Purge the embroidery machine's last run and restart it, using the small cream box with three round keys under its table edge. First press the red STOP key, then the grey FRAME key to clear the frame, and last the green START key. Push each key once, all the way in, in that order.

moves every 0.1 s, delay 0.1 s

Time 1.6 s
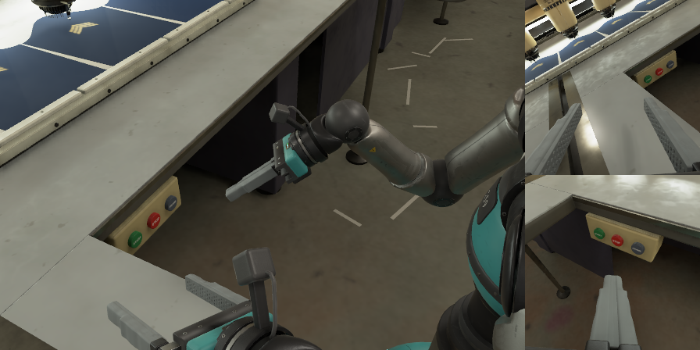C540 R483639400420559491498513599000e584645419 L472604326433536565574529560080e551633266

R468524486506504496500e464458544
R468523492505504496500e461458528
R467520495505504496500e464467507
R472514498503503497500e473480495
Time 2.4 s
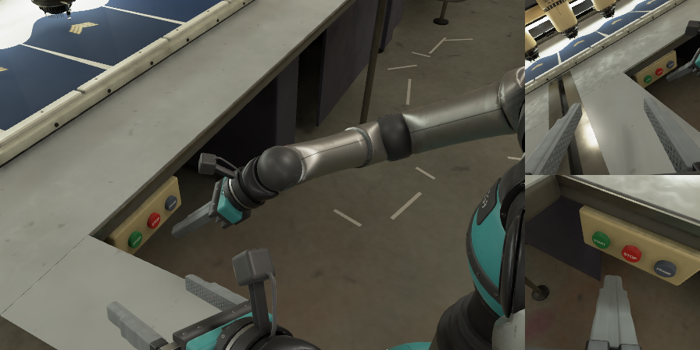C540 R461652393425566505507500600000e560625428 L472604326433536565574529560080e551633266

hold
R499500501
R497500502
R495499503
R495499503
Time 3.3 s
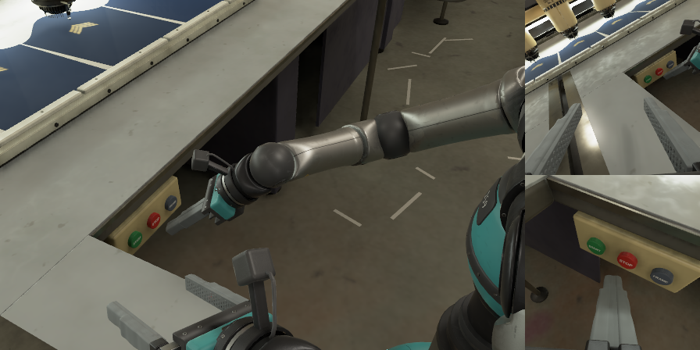C540 R458652395425566505507500600000e559624428 L472603326433536565574529560080e551633266

R496500503
R495500503
R495500503
R495499503
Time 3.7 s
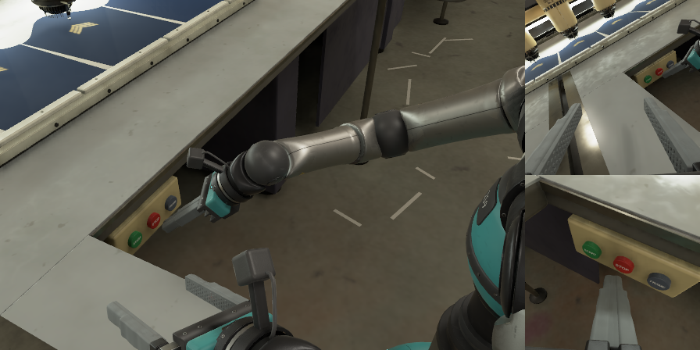C540 R456652397425566505507500600000e558623428 L472603326433536565574529560080e551633266

R495499503
R495500503
R496501503
R495500503
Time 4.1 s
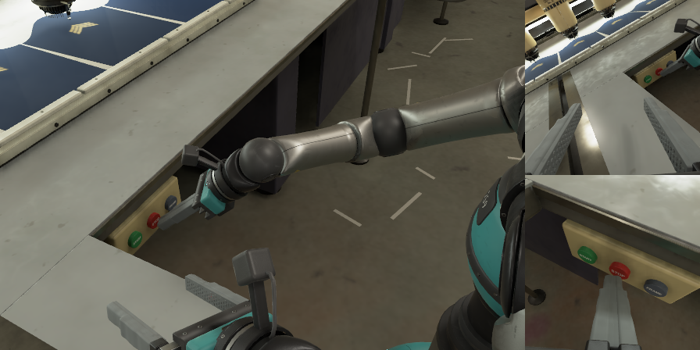C540 R454652398425566505507500600000e557622428 L472603326433536565574529560080e551633266

R495500502
R495500502
R495500503
R494500503
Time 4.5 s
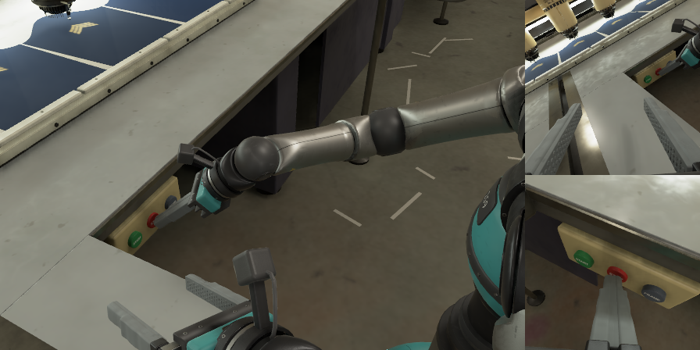C540 R452652399425566505507500600000e556621427 L472603326433536565574529560080e551633266

R493500504
R500500500500500500500
hold
hold
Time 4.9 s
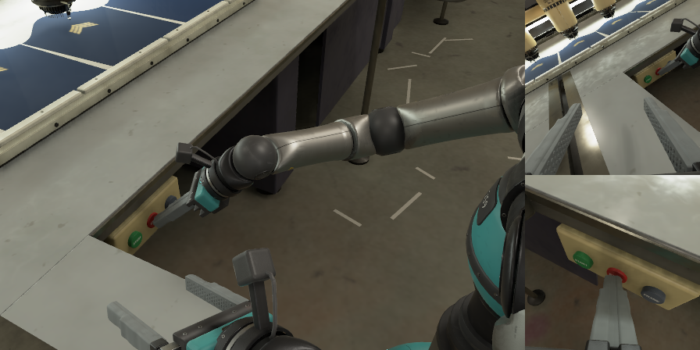C540 R452652399425566505507500600000e556621427 L472604326433536565574529560080e551633266

hold
hold
hold
R504500498
R510500498500500501500
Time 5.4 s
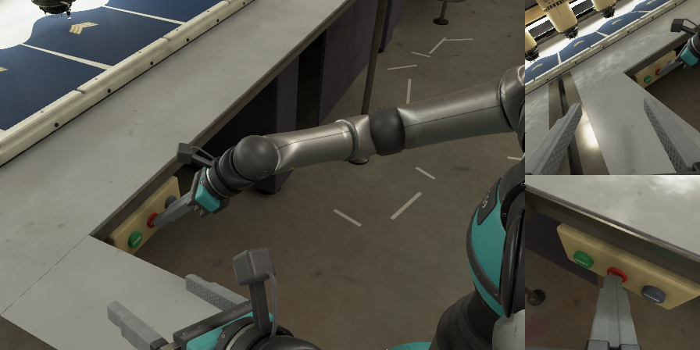C540 R452652399425566505507500600000e556621427 L472603326433536565574529560080e551633266

R514500507
R516501518
R514501525
R509500526
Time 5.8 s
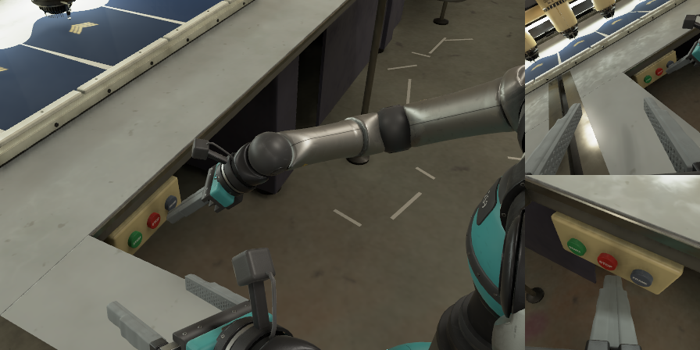C540 R458652404425566505507500600000e561623432 L472603326433536565574529560080e551633266

R501500519
R494500510
R492500505
R494500503
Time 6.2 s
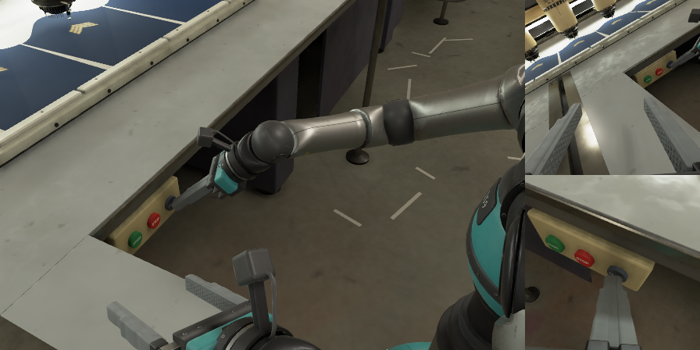C540 R458652410425566505507500600000e564622436 L472603326433536565574529560080e551633266

R496500502
hold
R497500502
hold
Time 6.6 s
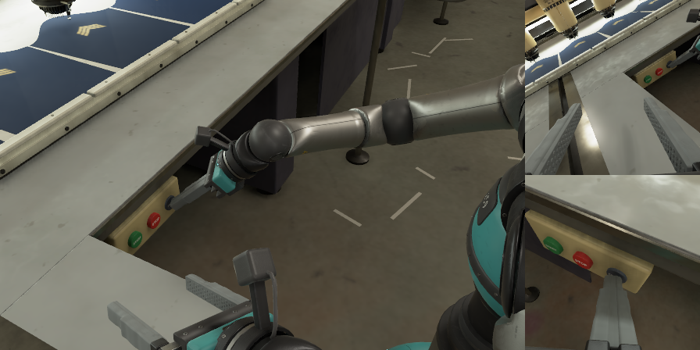C540 R458652411425566505507501600000e563621436 L472603326433536565574529560080e551633266

hold
hold
hold
R504500497
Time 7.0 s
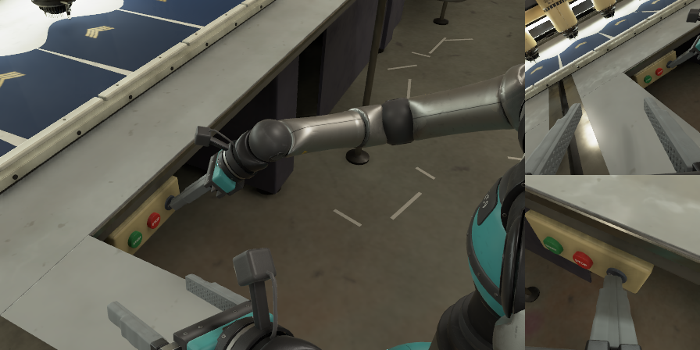C540 R458652411425566504506501600000e563621436 L472603326433536565574529560080e551633266

R509500491
R504500479
R495500469
R486500463
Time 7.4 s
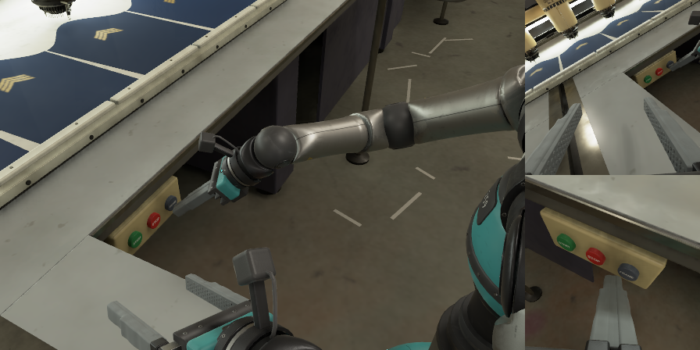C540 R459652405425566505507500600000e564623435 L472603326433536565574529560080e551633266

R481500462
R478500466e474487475
R477499473e474479482
R481499488e481481489
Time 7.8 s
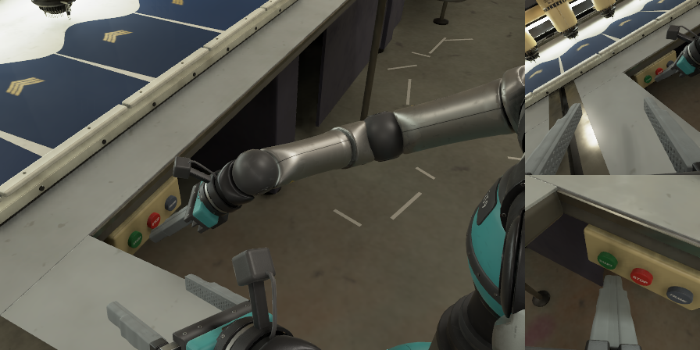C540 R449652388425566505507500600000e551618422 L472603326433536565574529560080e551633266

R486500499500500500500e490487495
R491500503
R494500503
R495500502
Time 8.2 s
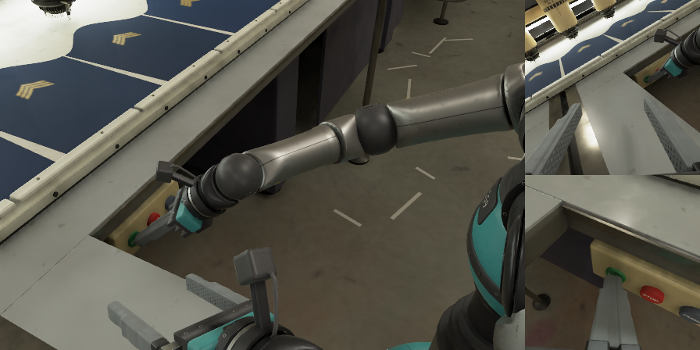C540 R446652388425566505507500600000e548615420 L472603326433536565574529560080e551633266

R495500502
hold
hold
hold
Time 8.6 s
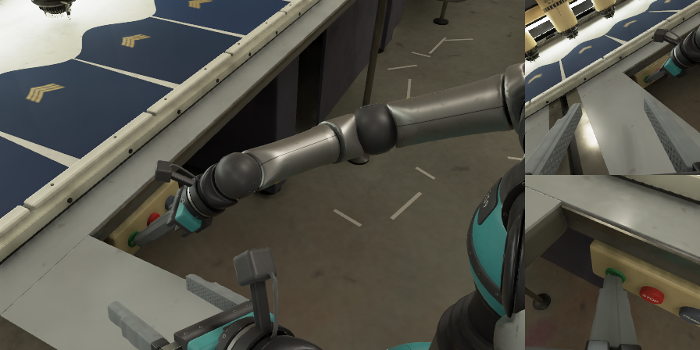C540 R446652388425566505507500600000e548615420 L472603326433536565574529560080e551633266

hold
hold
R504500497e501498505
R513499493e503498511
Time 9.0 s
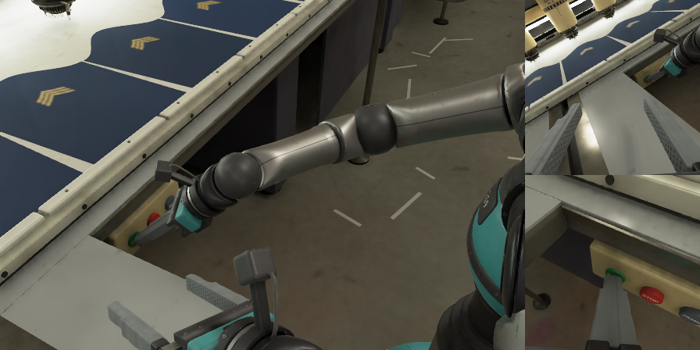C540 R446652388425566505507500600000e548615420 L472603326433536565574529560080e551633266

R524493492e508500516
R533486495500500500540
R537478499500500500540
R537474502500500500540
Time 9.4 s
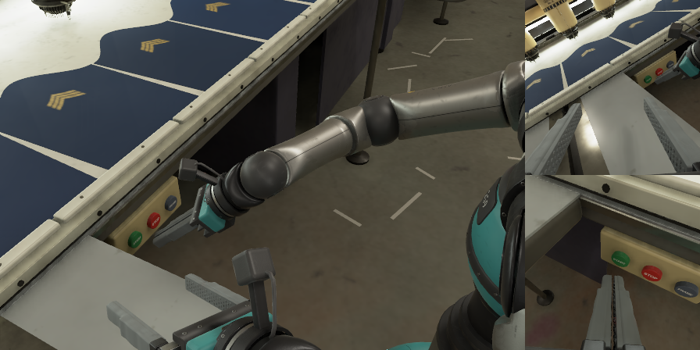C540 R457647385425565505507500600006e551614426 L472603326433536565574529560080e551633266

R534474504500500499540
R529477504500500499540
R522482503500500500540
R515488502500500500540
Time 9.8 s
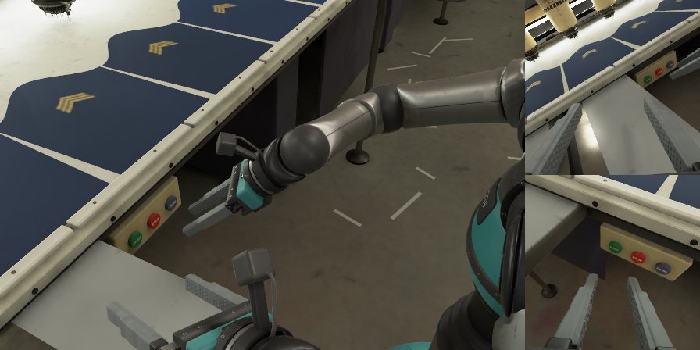C540 R471636386425565505507500600042e556613435 L472603326433536565574529560080e551633266

R508494501500500499533
hold
hold
hold
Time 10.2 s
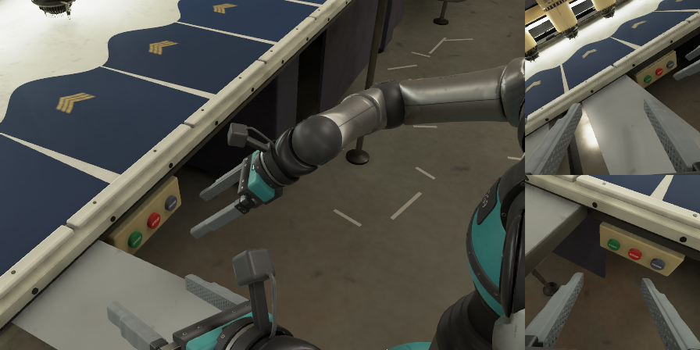C540 R474634387425566505507500600078e557612437 L472604326433536565574529560080e551633266

hold
hold
hold
hold
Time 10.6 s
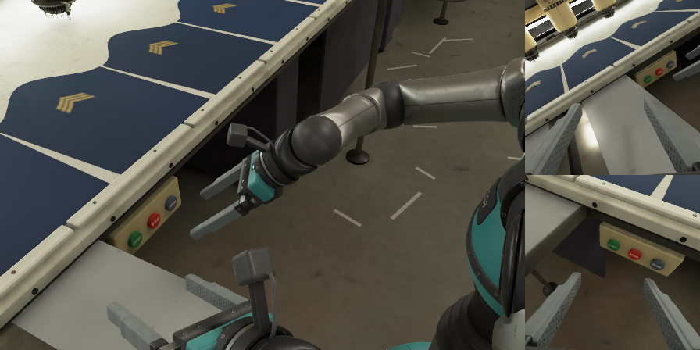C540 R474634387425566505507500600080e557612436 L472603326433536565574529560080e551633266

hold
hold
hold
hold
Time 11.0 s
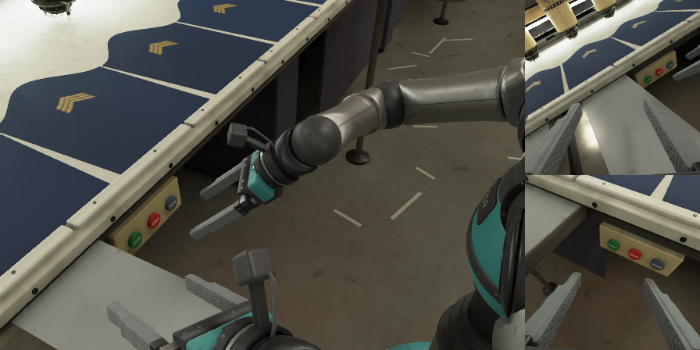C540 R474634387425566505507500600080e557612436 L472603326433536565574529560080e551633266

done
